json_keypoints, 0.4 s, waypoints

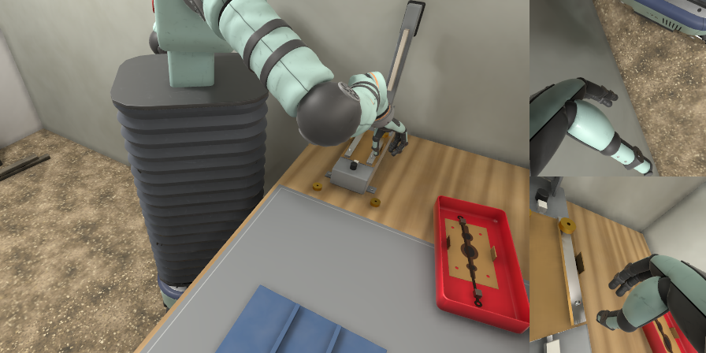R 437 -252 861, 1 0 -100, 100 4 1, 31, tips 13 17 104, 20 61 105, 5 61 105. L -103 383 500, -68 30 -67, -70 -1 71, 81, tips 13 10 103, 18 -89 104, 3 -89 105. Base. Camera -2 -906 1366, 15 75 -64, 98 -17 3
{"right": {"points": [436.6, -252.6, 981.4, 411.8, -253.5, 861.2, 462.7, -251.5, 861.5], "thumb": [12.8, 17.5, 104.3], "index": [20.3, 60.9, 105.1], "middle": [5.0, 61.1, 105.3]}, "left": {"points": [-20.8, 346.6, 580.3, -137.8, 382.5, 536.2, -67.4, 383.0, 464.4], "thumb": [12.7, 10.3, 103.3], "index": [17.8, -89.0, 104.3], "middle": [3.4, -89.5, 105.3]}, "base": [0.0, 0.0, 0.000]}

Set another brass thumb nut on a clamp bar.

{"right": {"points": [398.8, -329.0, 961.7, 373.2, -330.9, 841.7, 424.3, -326.8, 841.7], "thumb": [12.6, 17.3, 104.3], "index": [20.8, 60.6, 105.1], "middle": [5.1, 61.6, 105.3]}, "left": {"points": [-20.6, 346.7, 580.2, -137.7, 382.6, 536.1, -67.2, 383.0, 464.3]}, "base": [0.1, 0.1, 0.000]}
